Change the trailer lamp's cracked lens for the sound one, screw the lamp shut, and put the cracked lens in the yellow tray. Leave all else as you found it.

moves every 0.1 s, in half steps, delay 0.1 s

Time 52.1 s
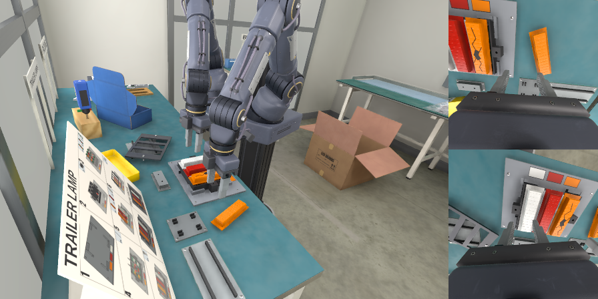C529 R489608432498600497567499426039e484496490 L510611386497600501555503417059e536493430

R558492424504530498500 L542510481498464496500
R552502431501526497500 L542518481498466496500
R530518458501516497500 L528526488499478498500
R512526480 L513530495499488498500
R501518497 L503520501
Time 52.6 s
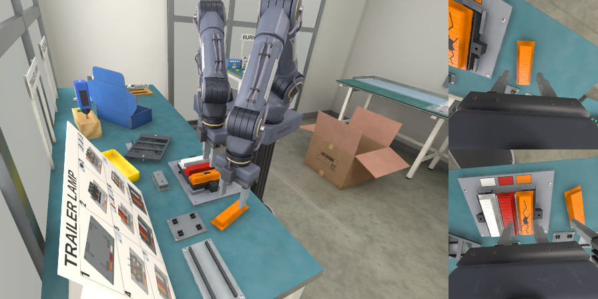C529 R501608416500600501549501413039e492507481 L519615381499600500576501435059e536495428

hold
R499498503498500501500
R501498502
hold
R499502503 L499500503
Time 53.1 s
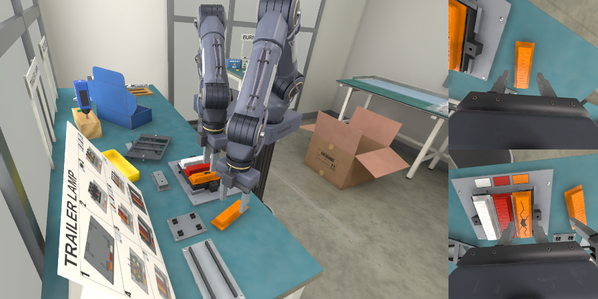C529 R501611415500600500549500413039e492509480 L520618381500600500577500436059e535497426

R499512503 L499510503
R501522502 L499522503
R500526500 L499526503
R499528503 L499528503
R499526503 L501524502
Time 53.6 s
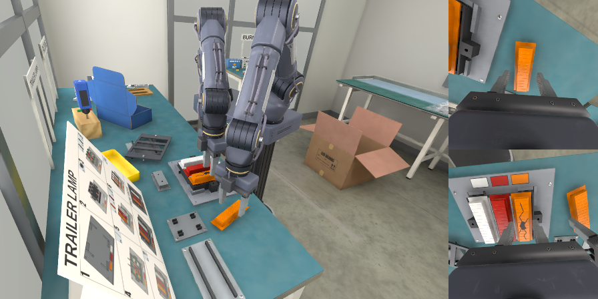C529 R501616415500600500549500413039e493512478 L519623381500600500577500436059e534501424

R499522503 L501520502
R501512502 L499510503
L499502503
hold
R499498503500502500494 L502498504500500500494
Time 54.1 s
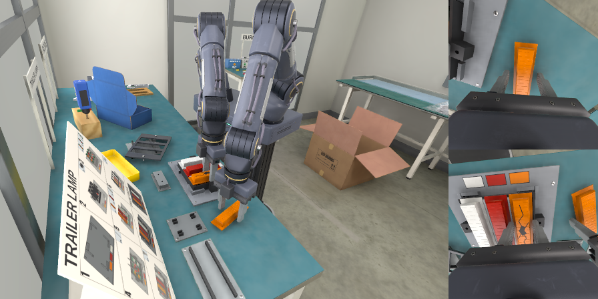C529 R501620415500600500549500413039e493514477 L519627381500600500577500436059e533503422

R499498503
hold
L499498503500500500494
hold
R499498503500500500494 L499498503500500500494
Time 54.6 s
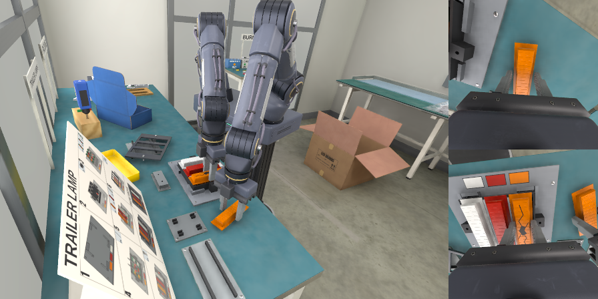C529 R501620415500600500548500412033e493514477 L519627381500600500577500436047e533503422

hold
R501498502499500498494 L501498502498500501494
hold
R500498504500500500494 L501498502500500500494
hold
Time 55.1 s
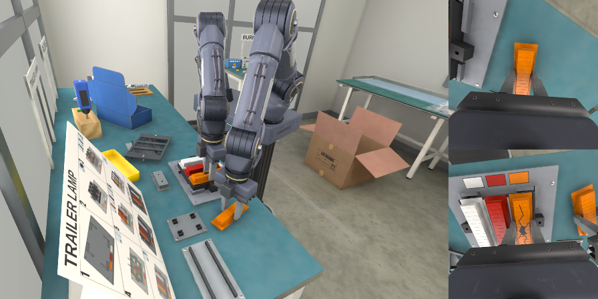C529 R501620415500600500548500412029e493514477 L519627381500600500577500436030e534503422

L499498503500500500494
hold
L499498503500500500494
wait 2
R501480502
R499460503 L501494502
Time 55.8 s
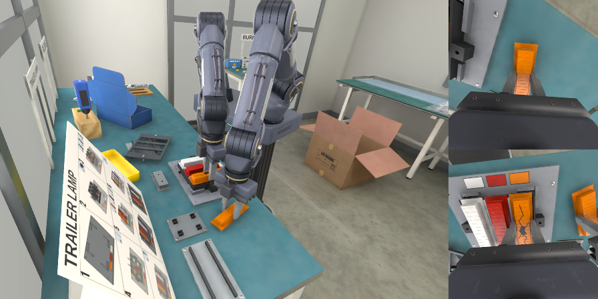C529 R501620415500600500548500412029e493514477 L519627381500600500577500436029e534503422

R496444513 L501478502
R490440530500504500500 L499460503
R481452556500510500500 L495444512500504500500
R470470582500514500500 L490436525500508500500
R465482599500516500500 L481440552500514500500e500452549
